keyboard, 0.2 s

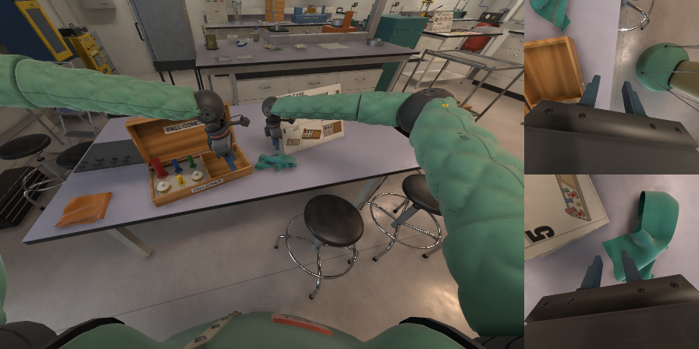R 72 551 733, 14 99 2, 23 -1 -97, 34. L -102 418 456, 21 98 2, 11 0 -99, 40. Base. Head 0 46. Camera 624, 0 72 69, 100 0 0

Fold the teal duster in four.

R> f3 w1
